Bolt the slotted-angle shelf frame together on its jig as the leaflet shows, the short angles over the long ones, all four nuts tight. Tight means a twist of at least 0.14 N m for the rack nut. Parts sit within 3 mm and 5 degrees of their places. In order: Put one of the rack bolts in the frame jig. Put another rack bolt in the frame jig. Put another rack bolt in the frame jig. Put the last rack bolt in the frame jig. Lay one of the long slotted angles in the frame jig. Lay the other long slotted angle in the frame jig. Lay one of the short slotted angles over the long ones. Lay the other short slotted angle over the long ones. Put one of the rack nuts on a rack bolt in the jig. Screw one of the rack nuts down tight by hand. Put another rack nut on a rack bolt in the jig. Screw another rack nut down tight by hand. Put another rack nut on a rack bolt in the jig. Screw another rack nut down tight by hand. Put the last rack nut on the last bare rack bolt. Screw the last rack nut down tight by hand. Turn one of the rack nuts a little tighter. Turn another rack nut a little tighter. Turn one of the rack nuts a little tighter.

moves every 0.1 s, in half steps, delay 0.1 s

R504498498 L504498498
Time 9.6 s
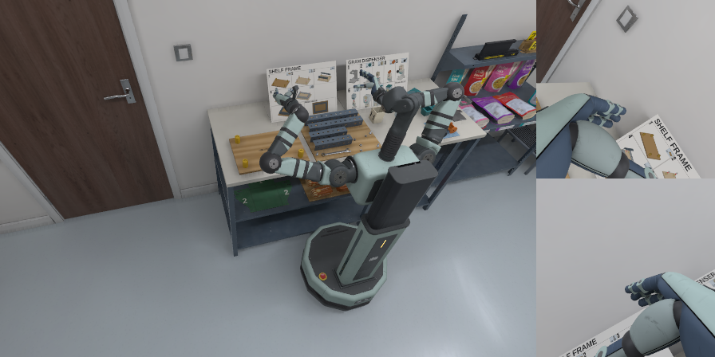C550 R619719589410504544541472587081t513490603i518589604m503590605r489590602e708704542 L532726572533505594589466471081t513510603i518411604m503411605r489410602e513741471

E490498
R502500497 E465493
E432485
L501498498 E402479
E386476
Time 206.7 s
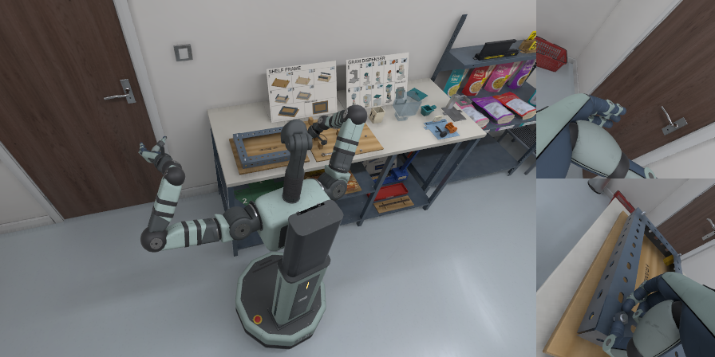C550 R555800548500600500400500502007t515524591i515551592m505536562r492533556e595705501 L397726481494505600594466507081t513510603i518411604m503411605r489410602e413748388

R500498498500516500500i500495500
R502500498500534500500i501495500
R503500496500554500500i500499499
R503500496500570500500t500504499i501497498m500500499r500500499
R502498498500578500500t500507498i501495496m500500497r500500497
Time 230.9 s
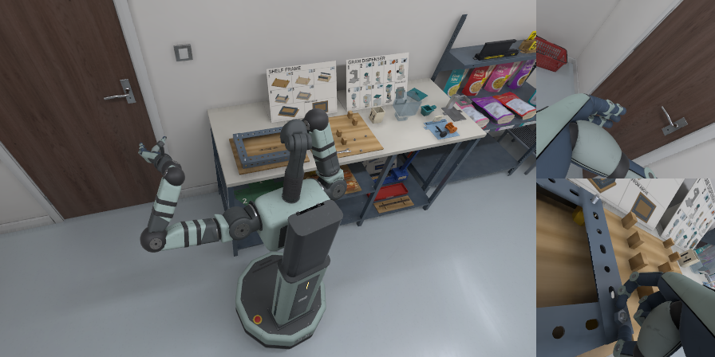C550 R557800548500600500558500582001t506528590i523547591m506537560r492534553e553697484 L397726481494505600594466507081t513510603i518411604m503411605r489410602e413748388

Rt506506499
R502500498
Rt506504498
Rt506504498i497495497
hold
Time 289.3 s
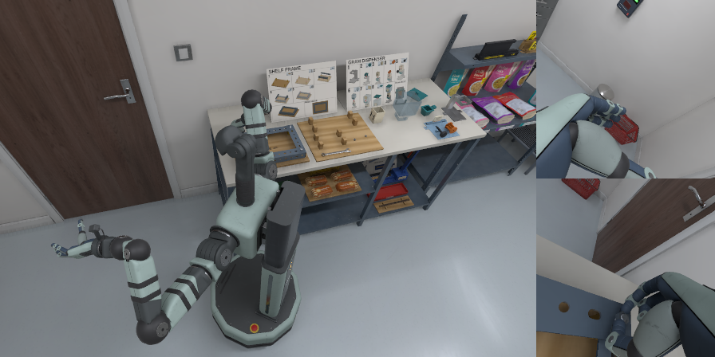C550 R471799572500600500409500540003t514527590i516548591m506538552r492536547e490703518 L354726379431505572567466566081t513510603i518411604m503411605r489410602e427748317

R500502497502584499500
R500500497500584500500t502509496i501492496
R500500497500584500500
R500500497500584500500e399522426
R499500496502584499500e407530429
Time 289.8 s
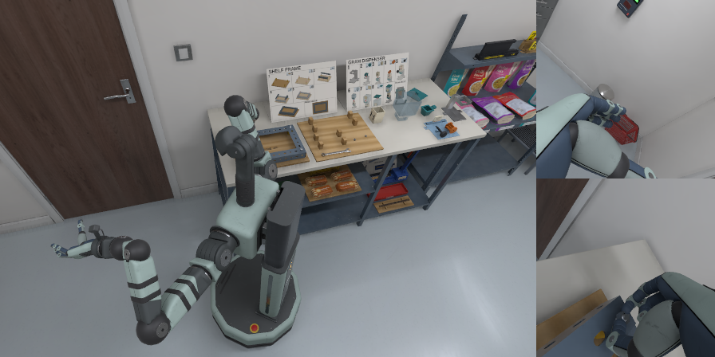C550 R472799572500600500455500590003t514528590i515548591m506538552r492536547e475702505 L354726379431505572567466566081t513510603i518411604m503411605r489410602e427748317

R499500496502584499500
R500500497500586500500
R500500497500586500500
R500500497502584499500
R500500497502584499500
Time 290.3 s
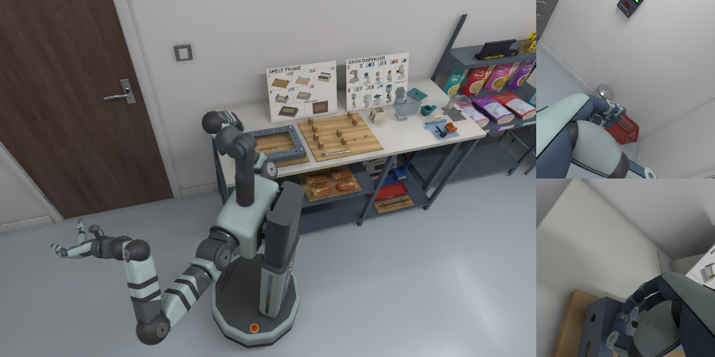C550 R472800571500600500531500595002t514528590i515548591m506538552r492536547e456710491 L354726379431505572567466566081t513510603i518411604m503411605r489410602e427748317

R500500497502584499500
R499500498500584500500
R499500498500584500500
R499500496500584500500
R499500496500582500500
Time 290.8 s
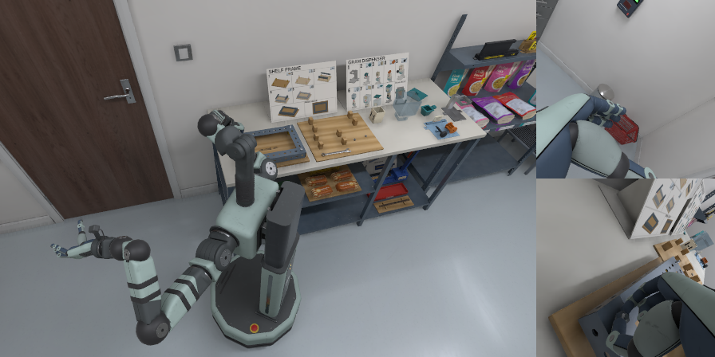C550 R472800571500600500592500539002t514528590i515549591m506538552r492536547e453715498 L354726379431505572567466566081t513510603i518411604m503411605r489410602e427748317

R499500496500566500500
R499500496500548500500
R499500496500526500500
R499500496500510500500
hold
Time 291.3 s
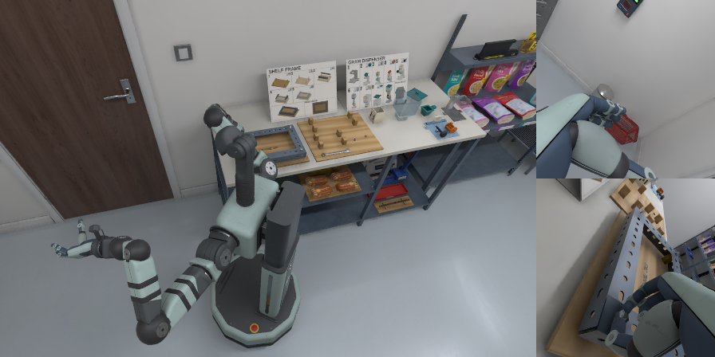C550 R472800571500600501600500496002t515528590i515548591m506538552r492536547e456716507 L354726379431505572567466566081t513510603i518411604m503411605r489410602e427748317

hold
R502498499500500500500
hold
hold
hold
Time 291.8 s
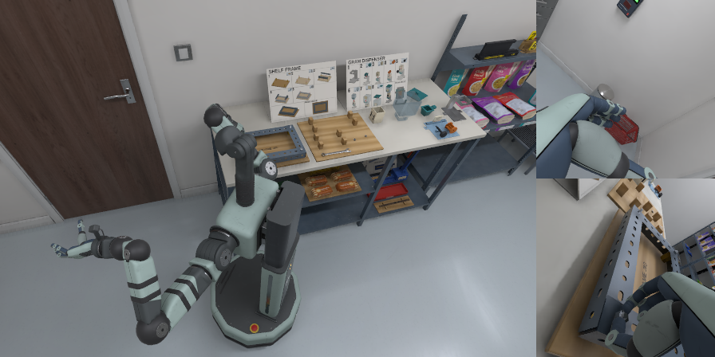C550 R472800571500600501600500495002t515528590i515548591m506538552r492536547e456716507 L354726379431505572567466566081t513510603i518411604m503411605r489410602e427748317

R502498499
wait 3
Rt501508497
R500500497t501504499i501496498
R499500498497500500500t500499500i500499500
Ri500501500
R499500498498496501500
R497500497500480500500t500499500i500501500
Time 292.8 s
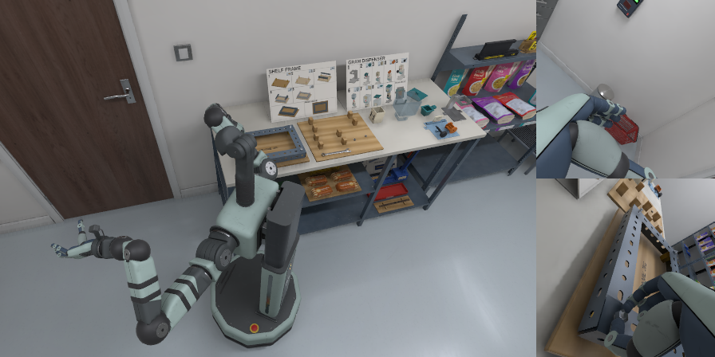C550 R472800571500600499600500495005t515527591i515550592m506538552r492536547e456716507 L354726379431505572567466566081t513510603i518411604m503411605r489410602e427748317

R499498498500460500500t500498500
R500498500500436500500t499495500i499505499m500500501r500500501
R500498500498416501500t499495501i499507499m500499505r500499504
R501498502498408501500t499497500m500498506r500497505
R504498502500410503500i499504499m500498506r500498506
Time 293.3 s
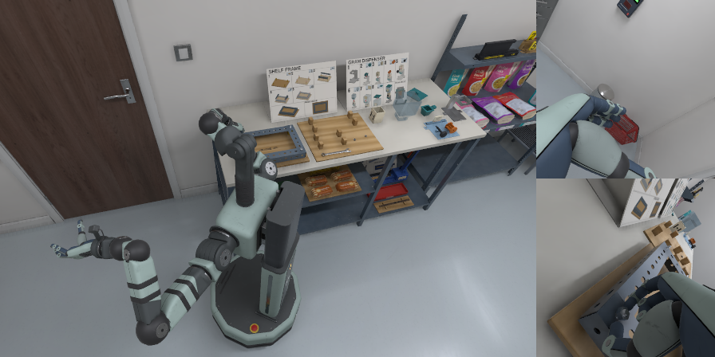C550 R471800570500600499588500547012t515523591i514557592m506537555r492536549e453715497 L354726378431505572567466566081t513510603i518411604m503411605r489410602e427748317

R504498502501426502500i500501500m500500505
R504498502501446502500i500499500m500501504r500500503
R501500502500470500500r500500502
Ri500498500e496504498
hold
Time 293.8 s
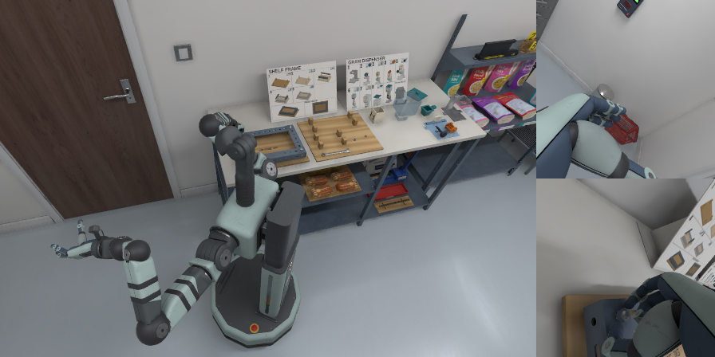C550 R471799570500600499554500584013t514522591i514558591m506537562r492534555e454712490 L354726378431505572567466566081t513510603i518411604m503411605r489410602e427748317

hold
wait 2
R504500502
R504502502
hold
hold
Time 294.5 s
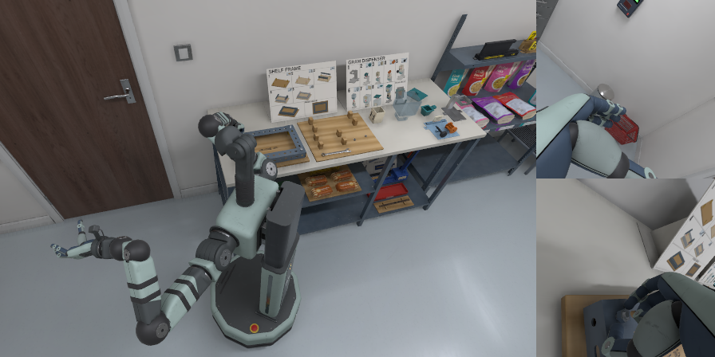C550 R471799571500600499554500584012t514522591i514557591m506537562r492534555e453712490 L354726378431505572567466566081t513510603i518411604m503411605r489410602e427748317

hold
R507500505
R511498506501500502500
hold
hold
hold
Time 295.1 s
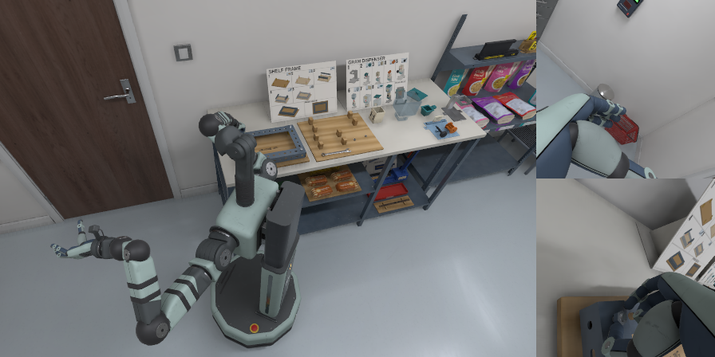C550 R473799571500600500554500584012t514522591i514557591m506537562r492534555e454712491 L354726378431505572567466566081t513510603i518411604m503411605r489410602e427748317

Rt500501500i500499500
Rt500504500i500496500
hold
Rt500504500i500495500
Ri500495500
Rt500497500
Ri501495500
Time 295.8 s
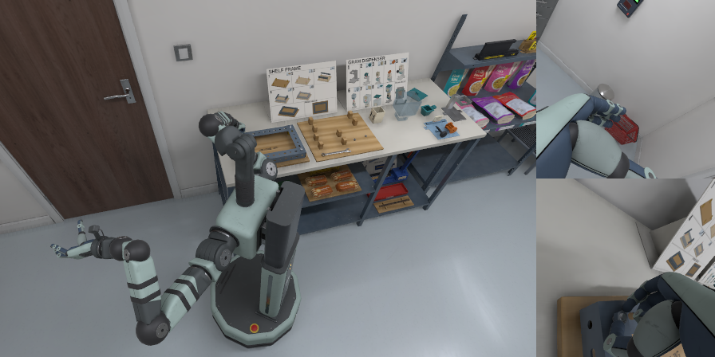C550 R472799571500600500554500584006t514526591i515551591m506537562r492534555e454712491 L354726378431505572567466566081t513510603i518411604m503411605r489410602e427748317

Ri501495500
Ri501495500
Rt500502499i500499499
Rt500505498i500498497m500500498r500500498
Rt500506498i500497497m500500497
Ri501496498r500500497
